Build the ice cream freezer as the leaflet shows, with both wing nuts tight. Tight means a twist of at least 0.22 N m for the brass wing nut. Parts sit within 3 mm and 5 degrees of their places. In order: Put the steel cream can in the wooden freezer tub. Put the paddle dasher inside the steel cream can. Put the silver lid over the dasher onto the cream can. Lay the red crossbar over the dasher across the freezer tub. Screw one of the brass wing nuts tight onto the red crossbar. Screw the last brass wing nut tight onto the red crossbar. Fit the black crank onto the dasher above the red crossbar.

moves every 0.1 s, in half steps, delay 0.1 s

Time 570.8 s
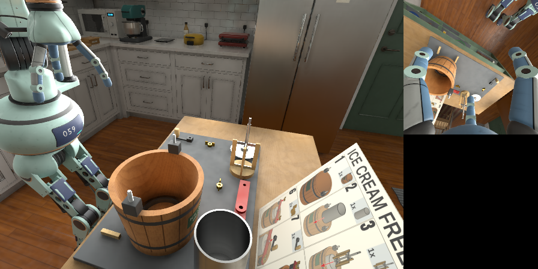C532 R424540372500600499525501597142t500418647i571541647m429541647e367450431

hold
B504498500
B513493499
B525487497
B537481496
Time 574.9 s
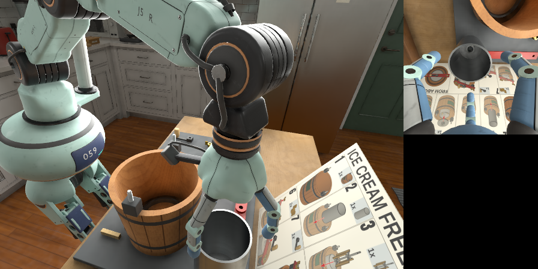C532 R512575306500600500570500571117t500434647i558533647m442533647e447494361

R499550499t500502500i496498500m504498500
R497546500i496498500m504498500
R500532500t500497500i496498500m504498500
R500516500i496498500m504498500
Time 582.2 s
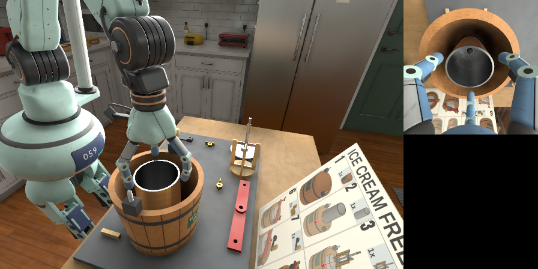C532 R478572338500600500572500570110t500437647i555531647m445532647e424460383

R501486501
hold
hold
hold
R501486501t500512500i490495500m510494500
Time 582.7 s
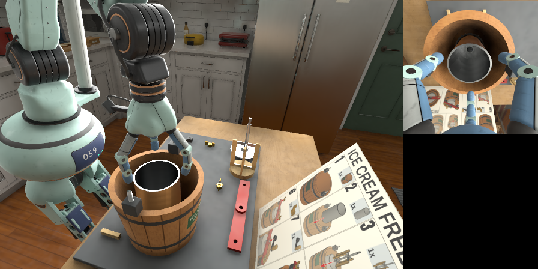C532 R478571338500600500572500570110t500437647i555531647m445532647e423460383

R508468506
R527450521t500510500i490495500m510494500
R547444541t500505500i490494500m510494500
R569452561t500503500i490494500m510494500
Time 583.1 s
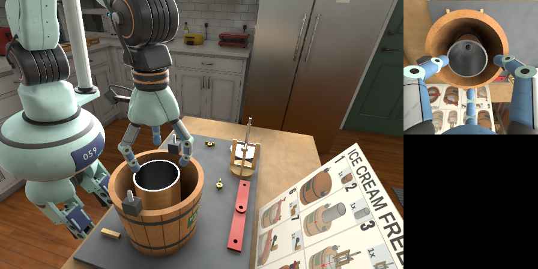C532 R482563341500600500572500570088t500448647i545526647m455526647e422458387

R585468574500498500500t500504500i490494500m510494500
R592484581t500508500i490494500m511494500
R595494584500500500500t500512500i489494500m511494500
R593504582t500512500i489494500m511494500
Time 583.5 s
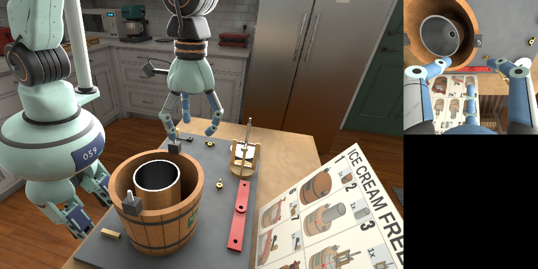C532 R501556358499600500571501570065t500455647i533519647m467519647e430461392

R593508582t500512500i494496500m505497500
R595512584t500513500i495497500m505497500
R592516581t500504499i495497498m505497498
R586518575501498499500t500510496i484491494m516491494
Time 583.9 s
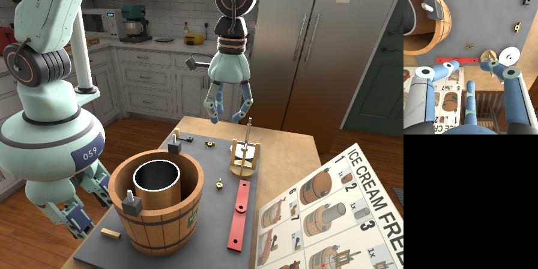C532 R521558376499600499571501570042t500470647i525514647m476514647e444470396

R573518565t500504499i496497499m504498499
R552514547t500511497i490494496m510494496
R534508528t500498501i503502502m496502502
R517502514t500497502i506504503m493504503
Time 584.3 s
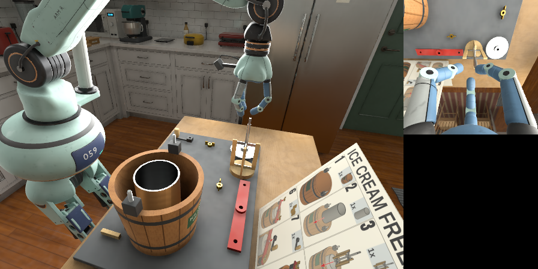C532 R535561388499600500571501570021t500479644i515508643m486508643e453479400

Ri508505503
R500500500
hold
R500504500t500505500i496498500m505497500
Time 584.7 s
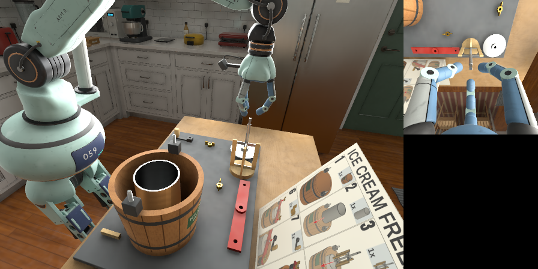C532 R537561390499600500571500570035t500474647i522513646m478513647e453480400

R501514499i496498500m505497500
R504530499t500505500i496498500m505497500
R506548500500502500500t500505500i496497500m505497500
R506560500t500505500i496497500m505497500
